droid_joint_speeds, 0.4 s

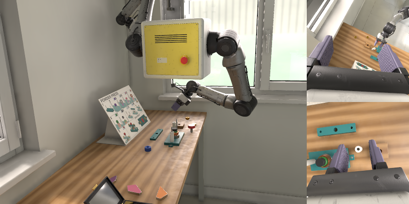R joints 23 17 -69 116 -136 69 -23, 264 106 157, -10 65 -75, 99 15 0, 44. L joints 150 -5 125 113 -111 -100 37, 419 361 616, 33 -75 -57, -91 -40 0, 94. Torso joints 534. Base. Camera -1312 -434 620, 89 39 -25, 39 -92 -4

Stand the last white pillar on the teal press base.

[-0.06, -0.02, -0.05, -0.12, -0.06, -0.11, -0.06, 0.53, 0.00, 0.00, 0.00, 0.00, 0.00, 0.00, 0.00, 0.00, 0.000, 0.000, 0.000, 0.000]
